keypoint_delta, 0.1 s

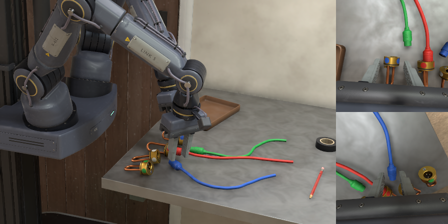R 54 659 1292, -8 99 12, -83 0 -57, 31. L 65 657 1444, 27 95 -13, -44 0 -90, 49. Camera 1527, 2 39 92, 100 -4 0

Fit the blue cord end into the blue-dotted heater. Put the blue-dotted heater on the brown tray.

R500521501 L506520498495501501495502501
